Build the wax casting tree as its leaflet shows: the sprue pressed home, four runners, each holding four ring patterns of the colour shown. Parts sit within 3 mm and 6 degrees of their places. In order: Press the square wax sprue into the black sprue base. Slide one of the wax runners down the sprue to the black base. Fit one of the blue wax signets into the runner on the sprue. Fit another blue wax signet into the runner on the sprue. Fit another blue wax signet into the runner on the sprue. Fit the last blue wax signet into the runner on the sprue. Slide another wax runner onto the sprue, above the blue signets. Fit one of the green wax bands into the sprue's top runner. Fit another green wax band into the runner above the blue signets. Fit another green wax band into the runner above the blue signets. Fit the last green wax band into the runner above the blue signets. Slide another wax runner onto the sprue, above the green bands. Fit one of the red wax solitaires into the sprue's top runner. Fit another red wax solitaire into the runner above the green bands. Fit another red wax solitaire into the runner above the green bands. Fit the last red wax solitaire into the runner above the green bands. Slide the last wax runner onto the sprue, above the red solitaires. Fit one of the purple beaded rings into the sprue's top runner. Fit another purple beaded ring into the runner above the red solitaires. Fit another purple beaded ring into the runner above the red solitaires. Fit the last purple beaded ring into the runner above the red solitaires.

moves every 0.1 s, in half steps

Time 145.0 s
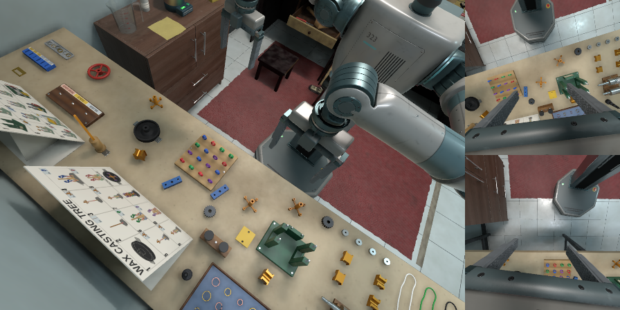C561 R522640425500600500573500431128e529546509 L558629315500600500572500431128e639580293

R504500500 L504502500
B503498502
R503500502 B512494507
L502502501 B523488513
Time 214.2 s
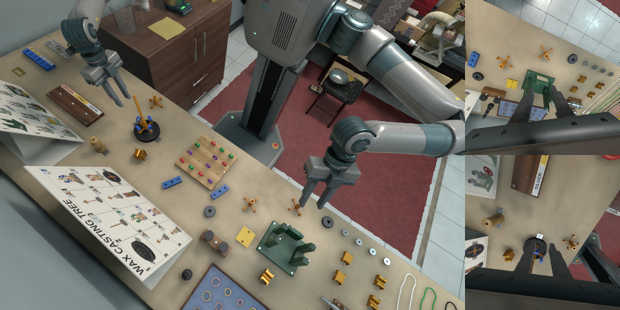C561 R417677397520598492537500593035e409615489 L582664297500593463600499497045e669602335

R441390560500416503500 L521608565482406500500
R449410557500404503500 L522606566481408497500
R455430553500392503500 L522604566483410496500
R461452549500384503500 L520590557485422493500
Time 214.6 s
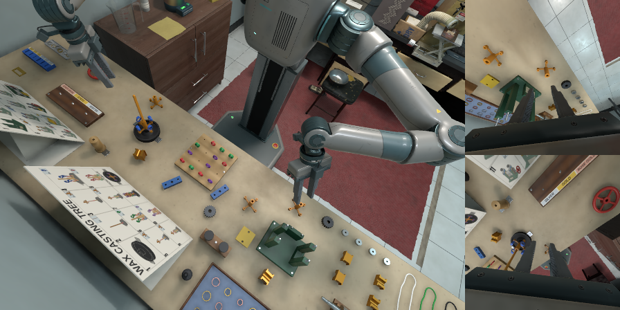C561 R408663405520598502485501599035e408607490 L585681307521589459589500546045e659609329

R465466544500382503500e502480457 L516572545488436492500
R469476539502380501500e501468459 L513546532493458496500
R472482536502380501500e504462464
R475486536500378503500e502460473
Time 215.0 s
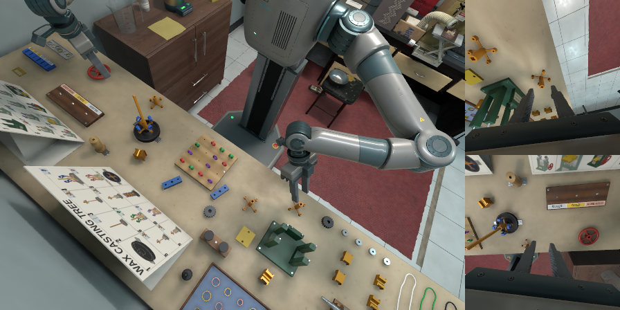C561 R403659411513598514427500568035e408602489 L587688311532587462576500565045e650615326

R475490536499378502500e501472483 L502502504500498500500
R474492533499380502500e502478488
R474496533500380500500 Le484506494
R476498532500380500500
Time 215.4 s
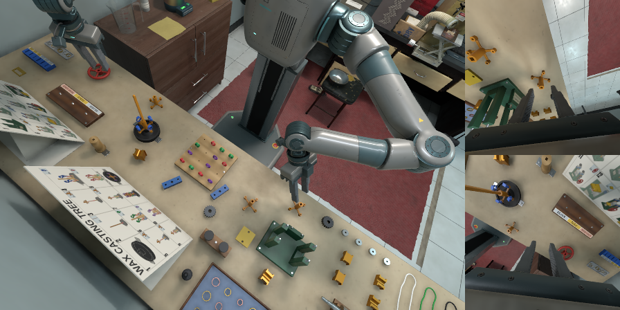C561 R399658417501598519400500508035e408597491 L587688312533587462576500565045e649616326

R476496532500380500500 L502500501
R476498532500380500500
R476496532500378500500
R477496530500378500500
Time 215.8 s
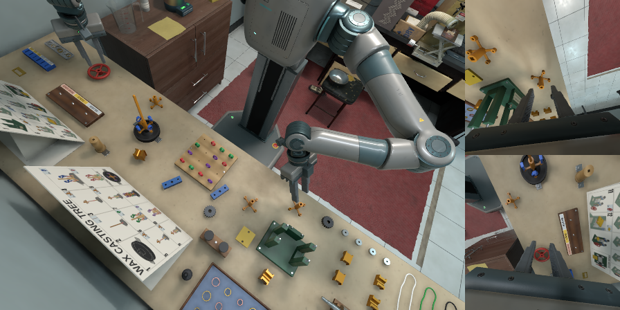C561 R394657421490598515417500445035e408597498 L587688311533587462576500565045e649615326

R477496530500378500500
R477496530500380500500
R477496530500380500500
R477498530500380500500
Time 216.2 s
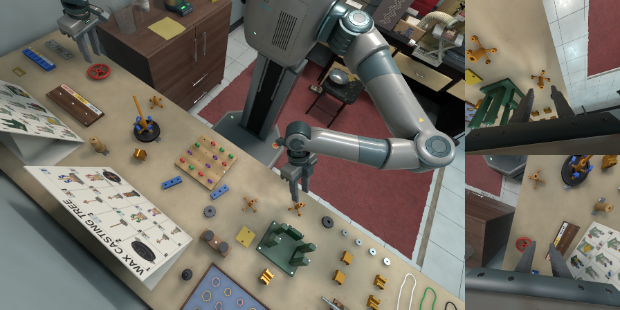C561 R390656426483598505469499405035e409597508 L587688311533587462576500565045e649615326

R477498530500380500500
R478498529500378500500
R478496529500378500500
R480496530500380500500
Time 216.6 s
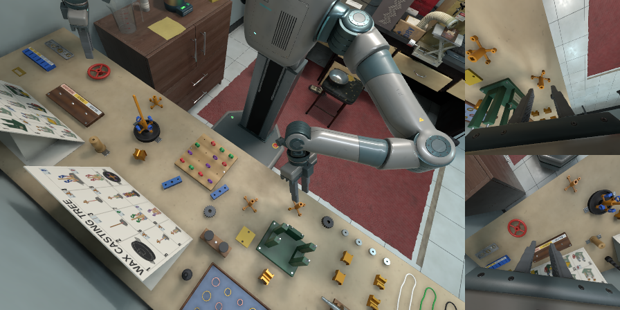C561 R387656430483598495527499404035e411599520 L587688312533587462576500565045e649615326

R480496530502386501500
R484496525502402501500
R486498520500422500500
R492498512500450500500
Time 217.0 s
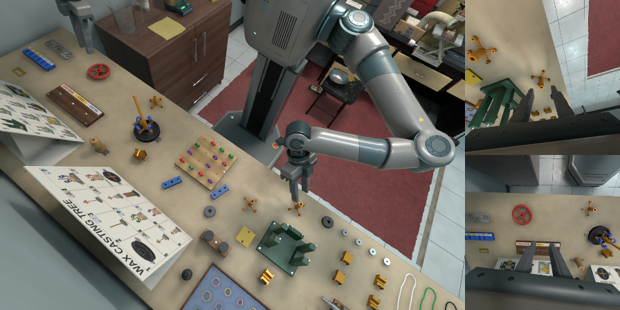C561 R384656434489598486577500436035e413600527 L587688312533587462576500565045e649615326

hold
hold
R503500503
hold
hold
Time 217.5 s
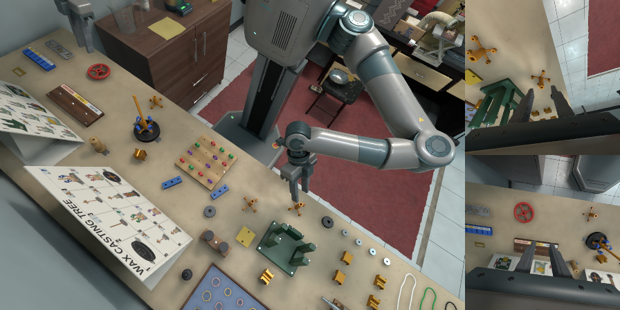C561 R383655434490598486581500442035e413600528 L587688312533587462576500565045e649615326

hold
hold
R506500500 L506502500
L506504500
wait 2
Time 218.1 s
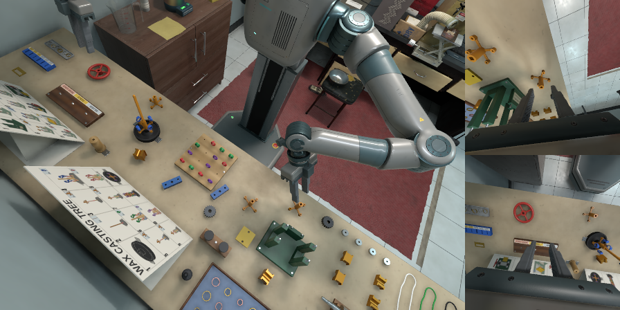C561 R383655434490598486581500442035e413600528 L587688311533587462576500565045e650615326

hold
L505520494
L509538484
L515554479
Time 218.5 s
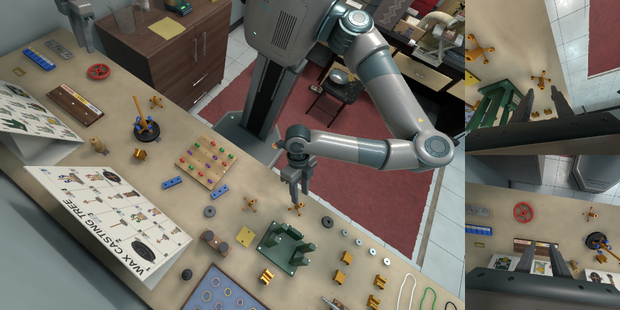C561 R383655434490598486581500442035e413600528 L588692310533587462576500566045e650616326

L518558479
L518556481
L517550483
L512534489
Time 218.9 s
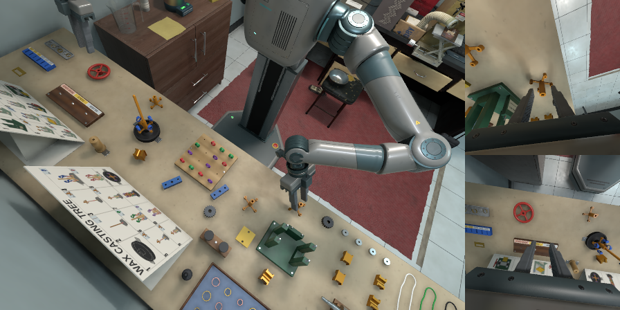C561 R383655434490598486581500442035e413600528 L590700306533587462576500566045e652619327

hold
hold
L503504503
hold
hold
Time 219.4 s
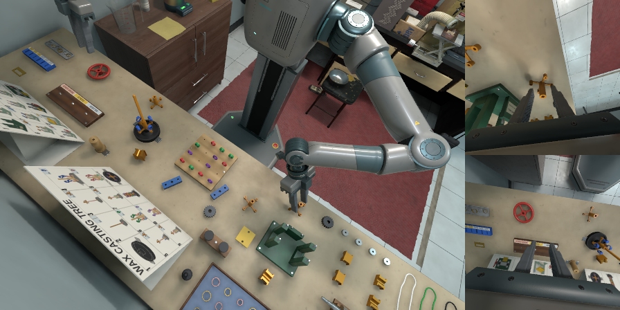C561 R383655434490598486581500442035e413600528 L591702306533587462576500565045e652620327

L502502501500500500460
L502502501500500500460
L502502501500500500460
L502502501500500500484
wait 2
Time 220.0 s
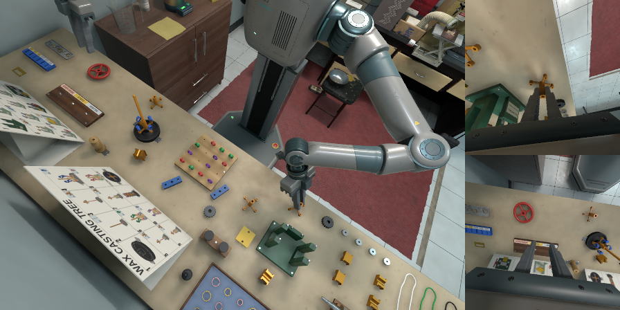C561 R383655434490598486581500442035e413600528 L590702306533587462576500565015e652620327

L503486503
L503458503
L502424501e494466492
L502394501e496454492
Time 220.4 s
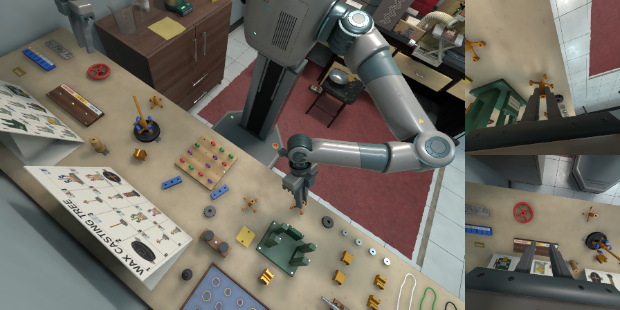C561 R383655434490598486581500442035e413600528 L591694306532587462576500565015e653618327

L496376505500502500500e495446490
L489366509500506500500e488444490
L474368515500512500500e472426484
Re492500475 L454372524501522498500e452404480
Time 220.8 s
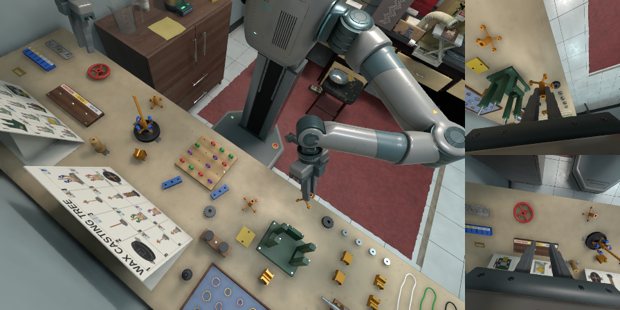C561 R384655434490598486581500442035e413600528 L588673307530587461578501562015e654608327

L431384535500532497500e427390475
L407400547500542497500e410380476
L390422556500550500500e400402478
L375442564500558500500e392428479
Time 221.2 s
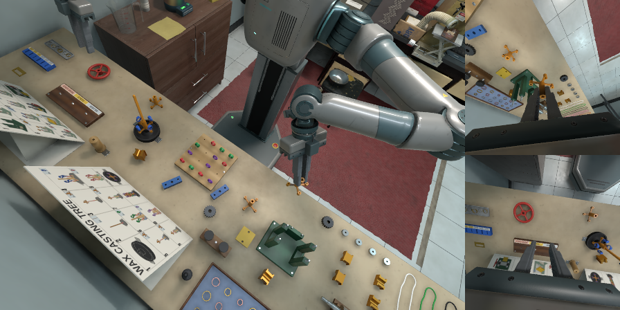C561 R383655434490598486581500442035e413600528 L573658314521586454591500542015e643590324

L366458568500562500500e386456480
L361470571500566500500e381468483
L358476571502566501500e381476488
L357476573502568501500e387478494
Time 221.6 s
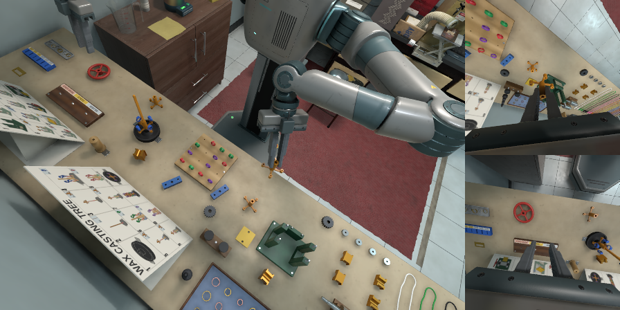C561 R383655434490598486581500442035e413600528 L550652325504586450600500507015e626582321

L356476574502568501500e389482498
L356476574502568501500e394486502
L356478574502568501500e400490504
L356478574502568501500
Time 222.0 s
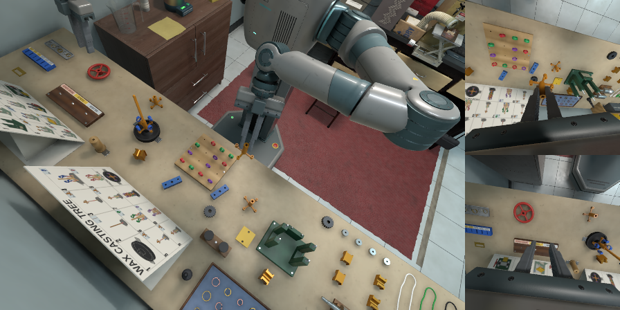C561 R383655434490598486581500442035e413600528 L527648336486587452596499470015e608578321

L357476573500568503500
L357476573500568503500
L357476573500566503500
L358476574500566503500e415504517
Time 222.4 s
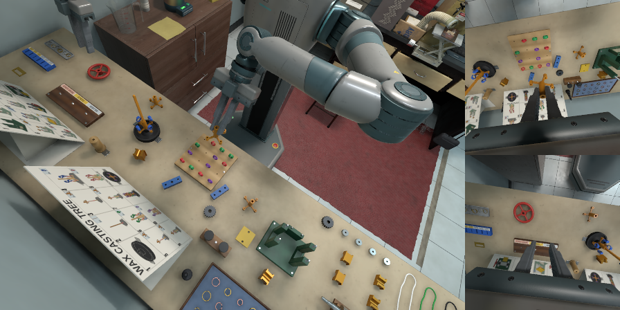C561 R383655434490598486581500442035e413600528 L503644348470587461578499438015e594576324

L358476574500568503500e418504519
L358476574500568503500
L357476573500568503500
L357474573500568503500
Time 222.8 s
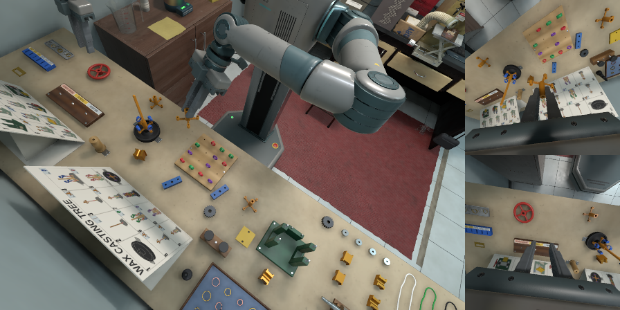C561 R383655434490598486581500442035e413600528 L480641359458587475550499414015e580575327

L357476573502568501500
L357476573500568503500
L358478574500566503500
L360484572500566503500
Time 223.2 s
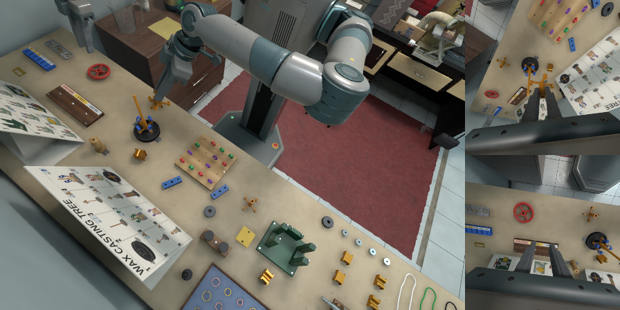C561 R383655434490598486581500442035e413600528 L457637371452587492515499401015e566576333

L366490568500562503500
L380498561500556503500
L407514547502544504500
L441530529502528504500
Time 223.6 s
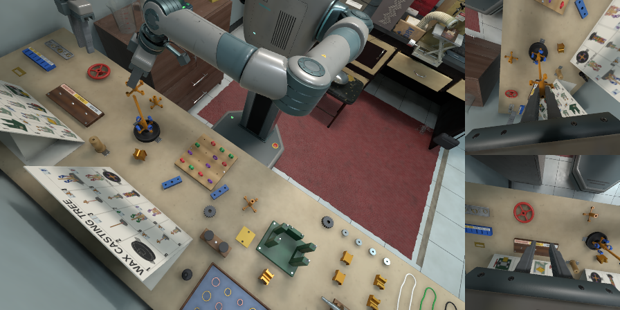C561 R383656434490598486581500442035e413600528 L438637381451587507485500401015e551581340

L471536515500516503500
L490526505
hold
hold
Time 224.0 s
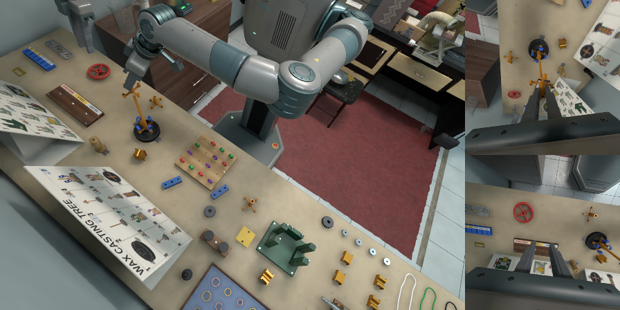C561 R383655434490598486581500442035e413600528 L436641382451587509480500402015e548586342

hold
hold
L504502501
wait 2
L507500501
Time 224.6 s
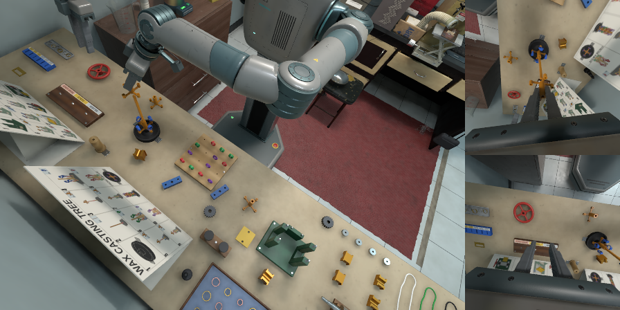C561 R383655434490598486581500442035e413600528 L435641382451587509481500402015e548586342

hold
hold
hold
L506506500
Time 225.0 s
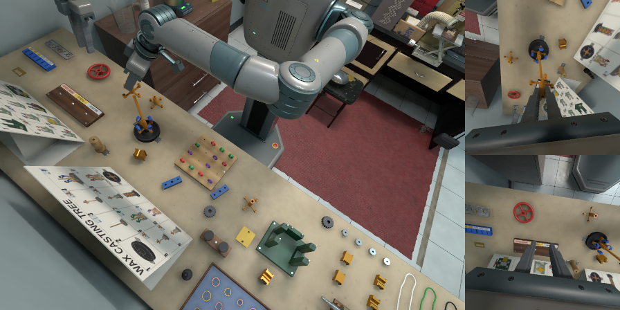C561 R383655434490598486581500442035e413600528 L436641382451587509481500402015e548586341

L507512501
L507518501
L507518501502500501500
L504516501
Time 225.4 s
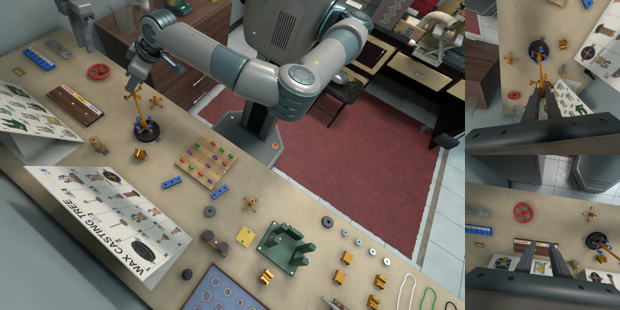C561 R383655434490598486581500442035e413600528 L436644382451587510481500402015e549587341

L504514501
L504516501
L504518501
L504516501
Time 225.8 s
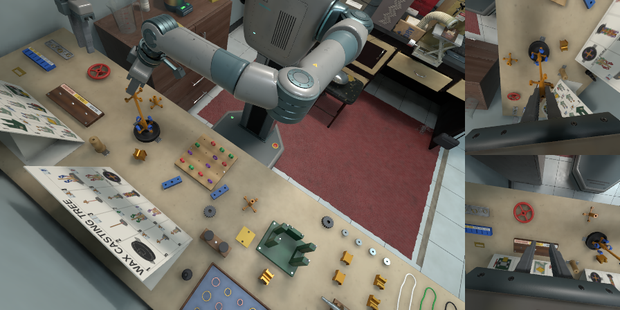C561 R383655434490598486581500442035e413600528 L436646381451586510480500402015e549589340

hold
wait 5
L503498503
hold
hold
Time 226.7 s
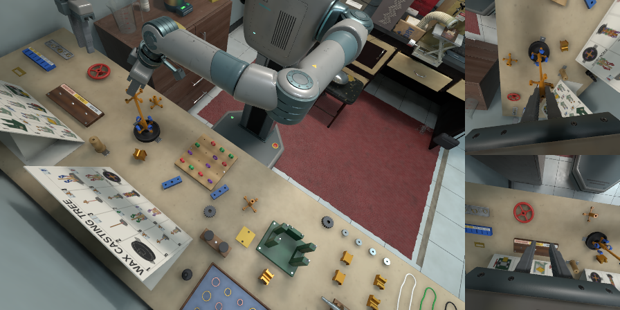C561 R383655434490598486581500442035e413600528 L436647381451586510481500402015e549590340

L503526503
L504554501
L504584501
L504600501
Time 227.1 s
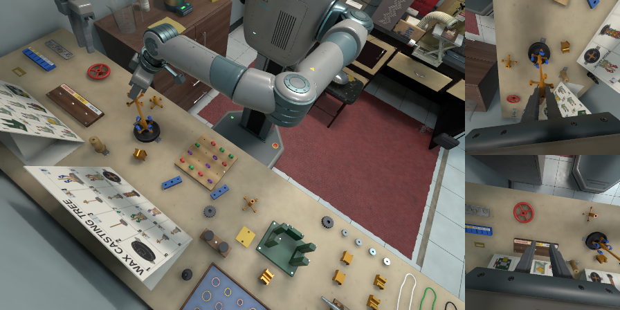C561 R383655434490598486581500442035e413600528 L436654382451586510481500402015e548593340

L504608501
L504610501
L504606501
L504598501
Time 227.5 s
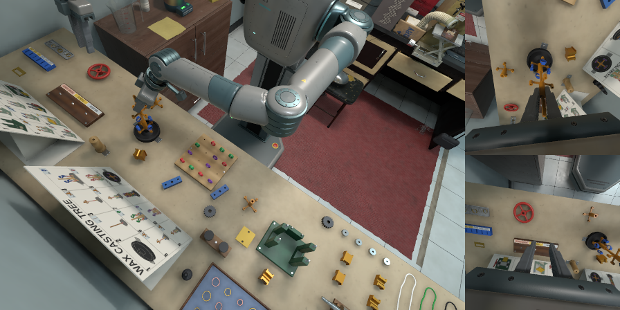C561 R383655434490598486581500442035e413600528 L436671381451586510480500402015e548604340

L504576501
L505554504
hold
L505514504
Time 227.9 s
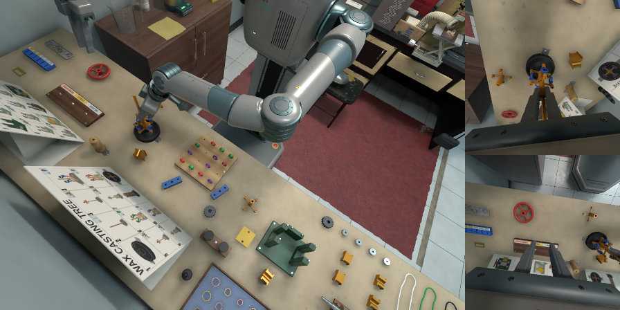C561 R383655434490598486581500442035e413600528 L436681381451586510481500402015e548610340

hold
L504502501
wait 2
L504502501500500500520
hold
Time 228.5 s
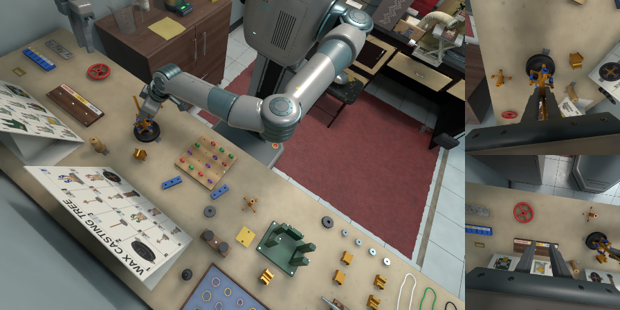C561 R383655434490598486581500442035e413600528 L436681382451586510481500402027e548611340

hold
hold
R516504493 L516492500
R541510480 L536480494
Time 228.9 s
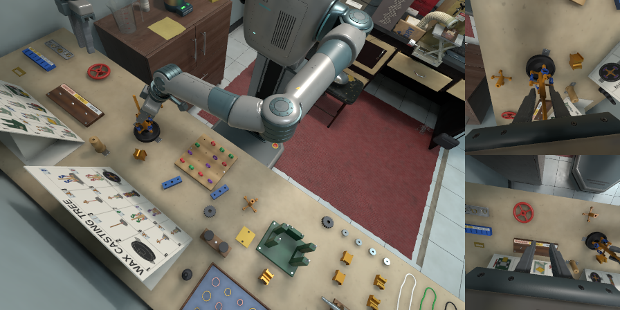C561 R384656434490598486581500442035e413600528 L437681381451586510481500402035e548611340

R573518460 L560466488
R603524441 L581456482500498500500
R623530429 L597448467500492497500e566462456
R634534422501500498500e479504401 L609440449500484494500
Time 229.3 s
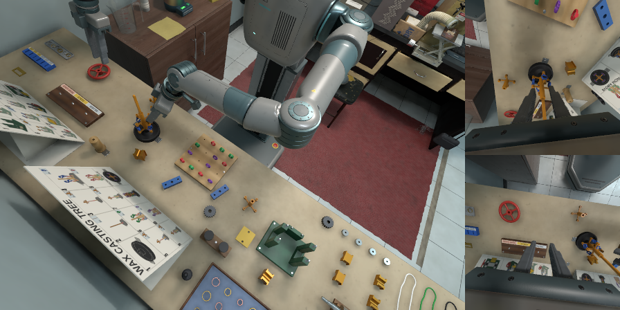C561 R399660424490598486581500442035e411601523 L449674377450586508483500401035e557606334

R638538421 L616434431499476492500
R638536421 L621432422499470492500
R641538420 L625436417499468492500
R641538420501498498500 L628444414499468492500
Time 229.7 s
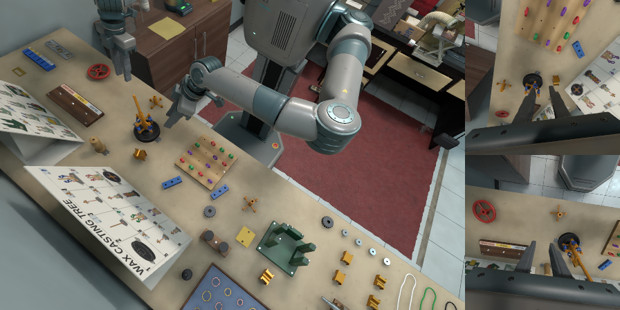C561 R421666411490599487581500441035e408601508 L468663365453588500499500400035e573596326

R641536420 L630452411501468490500
R641536420e503520348 L633460408502466491500
R636536416e511522344 L634468407502466491500
R635536412e521524339 L637474406502466491500
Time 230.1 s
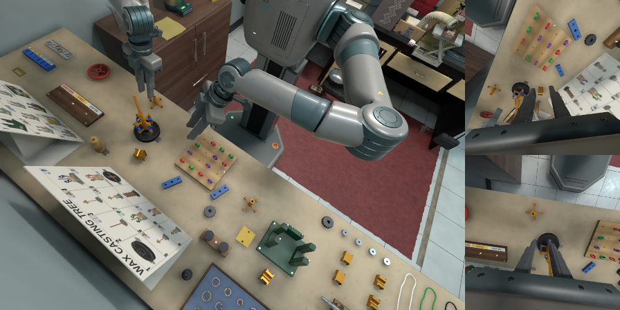C561 R440671400490599487581500442035e408604486 L485657352456590494514500401035e593590321

R627538403501500498500e532526333 L637480406502466491500
R621538395 L637482406502466491500
R608536385 L637484406502468491500
R599534377 L636482405502468491500e617498505
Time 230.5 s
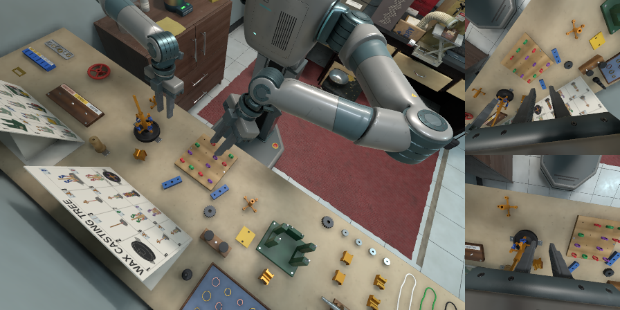C561 R461677381491599488581501442035e414607460 L510654335463592487534500406035e615588319

R593534372 L636482408503468490500e612494511
R590536369498500499500 L633482408502466491500
R586536368 L634484410504466493500
R584534367498500499500 L633482408504466493500
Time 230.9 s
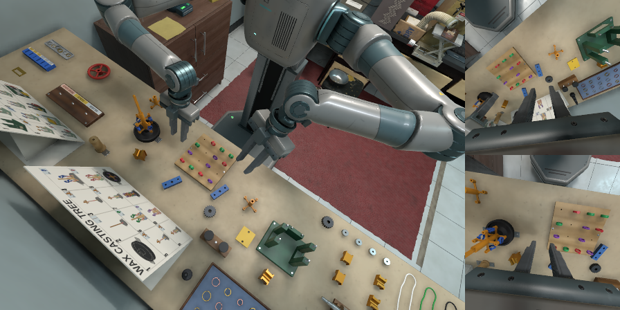C561 R475683359491599489581501442035e426611437 L531651319469593482551500414035e635587322

R578536374 L633482408504466493500
R569544391 L633480408504466493500e583506526
R551556418 L632480410504468493500e575504527
R531570451 L632480410504468493500e569506527
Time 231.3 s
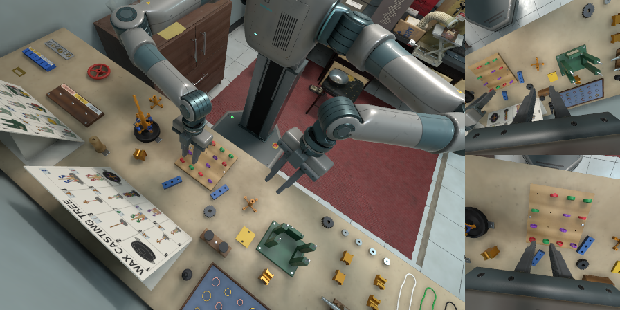C561 R486690342491599489581501442035e440615420 L552648304476595480566501425035e653588327

R512578476 L630482411505468494500e557508525
R504580493 L629482413505468494500
R498564499 L617484421505470494500
R500540503 L598486434504474495500
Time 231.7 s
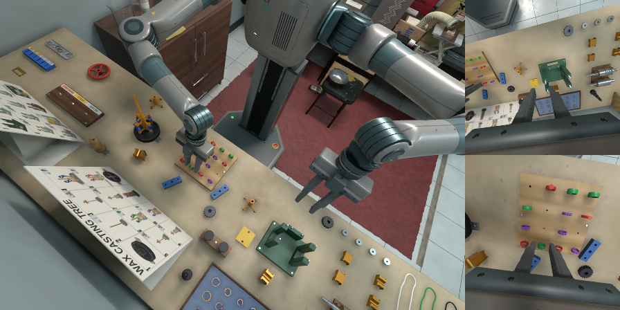C561 R487702340492599489581500442035e443622418 L572645290482596479578501437035e665589333

L570490455501482496500
L539494476500490497500
R499502504
hold
